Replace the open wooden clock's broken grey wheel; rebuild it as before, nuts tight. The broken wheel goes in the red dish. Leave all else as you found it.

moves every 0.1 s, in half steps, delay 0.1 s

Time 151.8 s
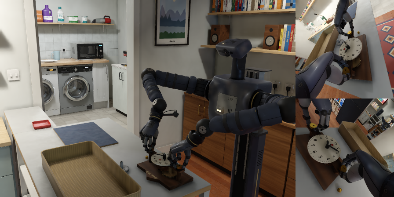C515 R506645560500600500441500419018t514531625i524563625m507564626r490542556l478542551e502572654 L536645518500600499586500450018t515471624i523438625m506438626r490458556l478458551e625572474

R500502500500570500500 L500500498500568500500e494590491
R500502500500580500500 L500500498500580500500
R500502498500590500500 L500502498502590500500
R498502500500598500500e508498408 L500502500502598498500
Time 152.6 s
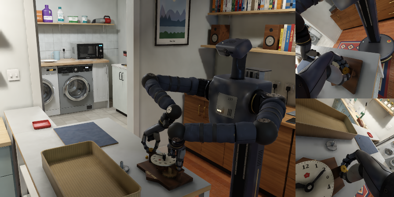C515 R506645559500600500410500543018t515530625i524563625m507563626r490543556l478542551e505573621 L536645518499600500467500406018t515471624i523439625m506438625r490458556l478458551e601590483

R500500502500574500500e525468449 L500500502500572498500
R500500502500530500500 L500500502500530500500
R500500502500506500500 L500500502498506500500
hold
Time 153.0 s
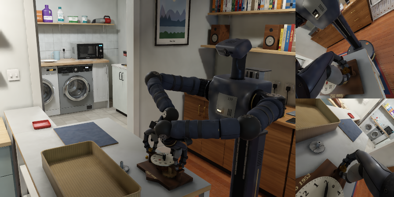C515 R506645559500600500429500570018t515530625i524563625m507563626r490543556l478542551e508570614 L536645518500600500438500422018t515471624i523439625m506438625r490458556l478458551e594589488

hold
hold
Lt499489497i500504499r500499500
R500498502 L501498504
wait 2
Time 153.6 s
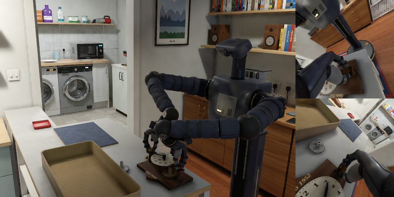C515 R506645560500600500429500570018t515531625i524563625m507564626r490543556l478542551e508570614 L536644518500600500438500421018t515471624i524439625m506438625r490457556l478458551e594589488

hold
R500498502t501511497i499495499 Lt499490497i499503499
R500498502500494500500t500505499i500498500m500497499 L500500502500494500500t500495499i500501500m500503499
R498500502500456500500t500499500i500501500m500501500 L498500502500456500500t500501500i500499500m500499500
R498500502500416500500t500498500i500502500m500502500e489470550 L500500500500416500500t500502500i500498500m500498500e561496453
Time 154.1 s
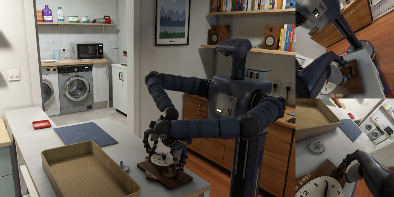C515 R506644560500600500424500565019t515530625i524564626m507564626r490543556l478542551e508569617 L536645518500600500443500418019t515472624i524439625m506437626r490457556l478458551e596590486

R502500502500398500500t500498500i500503500m500503500 L502500500500400502500t500503500i500497500m500498500
R502502502500396500500t499497500i500504500m500504500 L502500500500396502500t500504500i500496500m500497500
R500502500500396500500t499496500i500504500m500505500r500498502l500499501e485480589 L500502500500394500500i500494500m500495499r500501502l500501501e589484459
R500502500500398500500r500499504l501498505 L498502500500396500500m500496499r500500504l501503503
